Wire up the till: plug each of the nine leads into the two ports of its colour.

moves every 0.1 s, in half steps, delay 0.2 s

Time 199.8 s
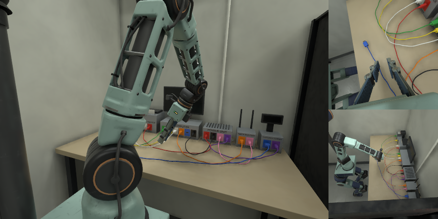C511 R499569427455587520541500591029e500461345

R408522489501478502500
R428524493501484502500
R452520497499490503500
R470512497498494501500
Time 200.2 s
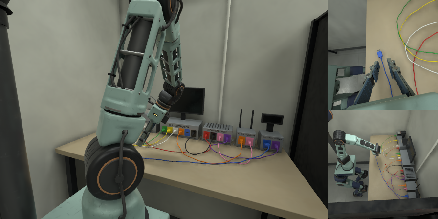C511 R476573425452587510521500598029e496460348

R487506500500498500500
hold
R502500499
hold
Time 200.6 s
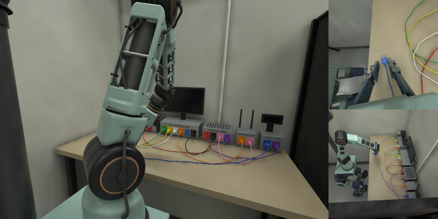C511 R468576424451587507515500599029e497461350

R500500500500500500503
R496510502
R493520503
R490532503
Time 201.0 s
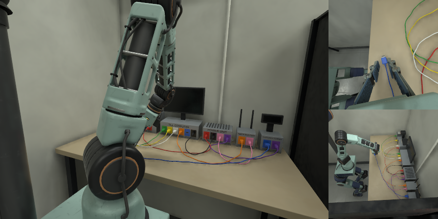C511 R468576424451587508515500599031e497461350

R487540502
R489538501e528516522
R494530501
R498520501
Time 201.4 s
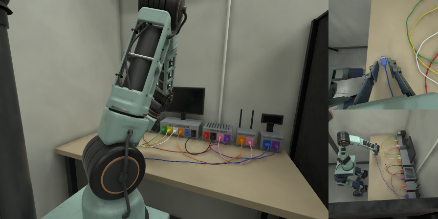C511 R466582425451587507515500599032e501463354

R496512502
R498506501
hold
hold
